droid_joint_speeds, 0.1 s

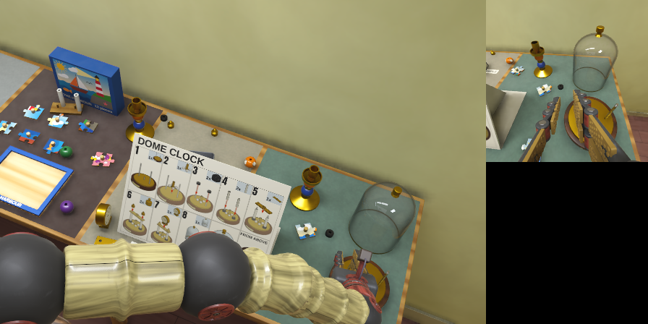R joints 69 38 56 47 78 46 53, 482 -632 171, 77 -6 -63, -7 -100 1, 25. Torso joints 386. Base. Camera -118 -375 1245, 61 3 -79, 16 -98 9

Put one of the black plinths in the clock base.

[-0.17, -0.72, 0.29, 0.51, 0.19, -0.12, -0.09, 0.81, 0.000, 0.000, 0.000, 0.00]
